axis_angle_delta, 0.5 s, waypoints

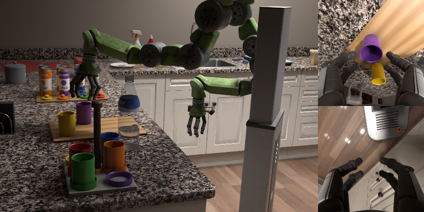R 246 -200 809, 0 0 -100, 12 99 0, 40, tips 18 -28 147, 18 28 146, -18 28 146, -18 -28 146. L 630 233 1042, 2 25 -97, -100 8 0, 69, tips 19 43 146, 18 -42 146, -18 -43 147, -18 43 147. Base. Camera -341 1667 1471, 38 -89 -26, -92 -40 3

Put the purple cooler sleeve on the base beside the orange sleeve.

right position: 0.0 0.0 0.0; gripper: 4.0; thumb: 0.0 0.0 0.0; index: 0.0 0.0 0.0; middle: 0.0 0.0 0.0; ring: 0.0 0.0 0.0
left position: 0.0 -0.1 -4.3; rotation: 0.00 0.99 -0.11 0.1; thumb: 0.0 0.0 0.0; index: 0.0 0.0 0.0; middle: 0.0 0.0 0.0; ring: 0.0 0.0 0.0
base: 0.0 0.0 0.0
